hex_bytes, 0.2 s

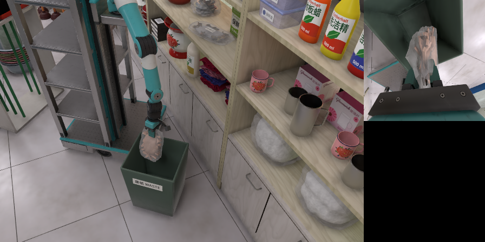R -154 1252 1180, -8 99 -11, -48 -14 -86, 21. Camera 1821, 0 70 71, 100 0 0

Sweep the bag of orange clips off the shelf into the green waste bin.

8027D9912800800800D77
